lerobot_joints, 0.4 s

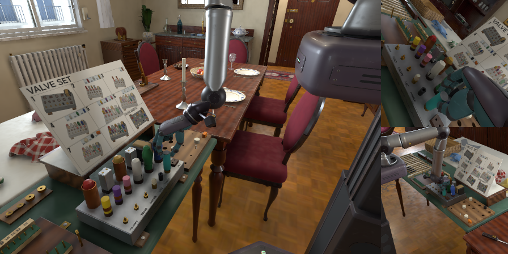R joints 22 83 11 106 -40 -45 -18, 473 44 139, 14 11 -98, 83 53 18, 17, tips 13 31 124, 24 63 125, 7 63 125, -10 41 57, -22 41 51. Torso joints 967. Base. Camera 183 541 558, 34 -81 -49, -92 -40 2
{"j1.pos": 22.4, "j2.pos": 83.3, "j3.pos": 11.2, "j4.pos": 105.5, "j5.pos": -40.4, "j6.pos": -45.0, "j7.pos": -18.1, "grip.pos": 18, "thumb_x.pos": 13.2, "thumb_y.pos": 30.8, "thumb_z.pos": 124.0, "index_x.pos": 23.5, "index_y.pos": 62.8, "index_z.pos": 125.2, "middle_x.pos": 6.5, "middle_y.pos": 63.4, "middle_z.pos": 125.1, "ring_x.pos": -9.7, "ring_y.pos": 41.3, "ring_z.pos": 56.8, "little_x.pos": -21.6, "little_y.pos": 40.7, "little_z.pos": 51.4, "t1.pos": 966.8, "forward.pos": 0.0, "left.pos": 0.0, "turn_left.pos": 0.0}

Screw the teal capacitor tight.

{"j1.pos": 14.5, "j2.pos": 89.4, "j3.pos": 24.3, "j4.pos": 109.6, "j5.pos": 18.7, "j6.pos": -70.2, "j7.pos": -23.7, "grip.pos": 2, "thumb_x.pos": 18.3, "thumb_y.pos": 48.9, "thumb_z.pos": 117.9, "index_x.pos": 22.5, "index_y.pos": 53.8, "index_z.pos": 122.2, "middle_x.pos": 6.3, "middle_y.pos": 55.4, "middle_z.pos": 122.0, "ring_x.pos": -10.7, "ring_y.pos": 42.8, "ring_z.pos": 55.4, "little_x.pos": -21.3, "little_y.pos": 40.8, "little_z.pos": 51.0, "t1.pos": 967.0, "forward.pos": 0.0, "left.pos": 0.0, "turn_left.pos": 0.0}
